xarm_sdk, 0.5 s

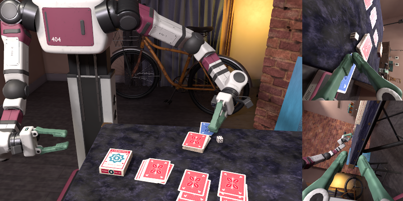R 386 48 8, -18 98 0, 0 0 -100, 26. L 281 527 17, 73 -42 -54, 46 -28 84, 0. Camera 1129 397 481, -91 -9 -40, -9 100 0
right.set_servo_cartesian([386.2, 47.9, 8.2, -89.9, 0.0, 10.3])
right.set_gripper_position(222)
left.set_servo_cartesian([281.0, 527.0, 16.8, 122.8, -0.4, 59.5])
left.set_gripper_position(0)

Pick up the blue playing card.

right.set_servo_cartesian([386.9, 48.0, 7.4, -89.9, 0.1, 10.2])
left.set_servo_cartesian([269.3, 466.1, 13.7, 122.8, -0.2, 64.7])
left.set_gripper_position(1)
